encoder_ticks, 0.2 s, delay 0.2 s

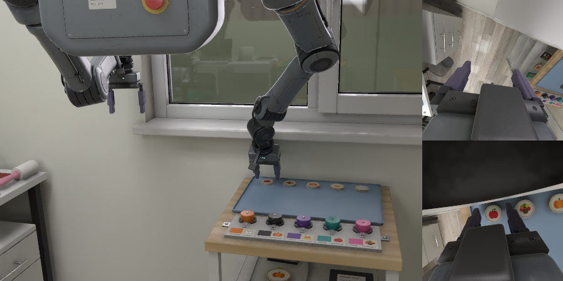R joints 55 25 -103 57 -24 -30 122, 603 -235 36, 49 -9 -87, -17 -98 0, 58. L joints 34 -5 11 73 -32 -109 25, 600 229 264, 0 0 -100, 0 -100 0, 94. Torso joints 699. Base. Camera -943 -260 586, 95 13 -27, 12 -99 -4
2675,2332,876,2691,1776,1711,3433,58,2434,1990,2169,2883,1680,807,2331,94,699,0,0,2048

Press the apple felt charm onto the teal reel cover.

2658,2313,872,2653,1802,1722,3421,36,2434,1990,2169,2883,1680,807,2331,94,699,0,0,2048
